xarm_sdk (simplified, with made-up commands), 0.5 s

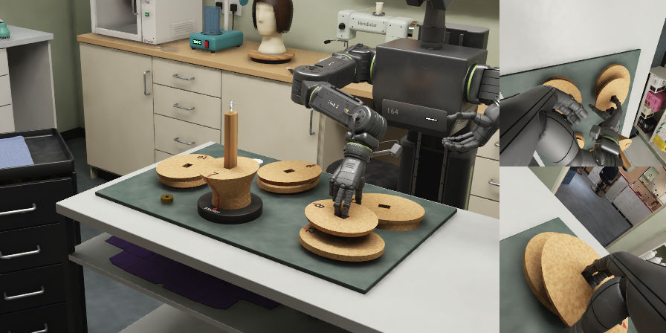R 626 80 936, -1 0 -100, 100 9 -1, 75, tips 13 -11 103, 18 83 106, 2 69 105, -8 33 56, -18 33 50. L 494 241 1124, 59 -81 1, -1 0 100, 45, tips 13 -11 104, 18 -69 106, 3 -69 105, -11 -68 102, -23 -70 92. Base. Camera 1923 733 1591, -76 -54 -36, -59 81 2
right.set_servo_cartesian([626.3, 80.5, 936.3, -179.3, 0.2, 95.0])
right.set_gripper_position(787)
right.move_thumb(12.7, -11.0, 103.0)
right.move_index(18.5, 83.4, 105.6)
right.move_middle(1.8, 69.1, 104.8)
right.move_ring(-8.2, 33.4, 55.6)
right.move_little(-17.8, 33.2, 50.0)
left.set_servo_cartesian([494.2, 241.3, 1124.5, 89.5, -0.3, 36.3])
left.set_gripper_position(480)
left.move_thumb(13.0, -10.6, 104.1)
left.move_index(18.3, -68.7, 105.8)
left.move_middle(3.2, -68.6, 104.9)
left.move_ring(-10.5, -68.1, 102.2)
left.move_little(-23.2, -70.1, 91.6)
base.move(0.0, 0.0, 0.0)

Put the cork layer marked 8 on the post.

right.set_servo_cartesian([574.5, -32.4, 1014.4, -181.2, 0.0, 132.2])
right.set_gripper_position(795)
right.move_thumb(12.6, -10.9, 103.0)
right.move_index(21.3, 90.5, 103.5)
right.move_middle(0.7, 64.0, 103.8)
right.move_ring(-8.1, 33.7, 55.6)
right.move_little(-17.6, 33.2, 50.0)
left.set_servo_cartesian([554.0, 115.2, 1071.4, 87.8, -2.9, 6.4])
left.set_gripper_position(478)
left.move_thumb(13.0, -10.7, 104.1)
left.move_index(18.2, -68.6, 105.8)
left.move_middle(3.2, -68.4, 104.8)
left.move_ring(-10.5, -67.8, 102.1)
left.move_little(-23.1, -70.3, 91.6)
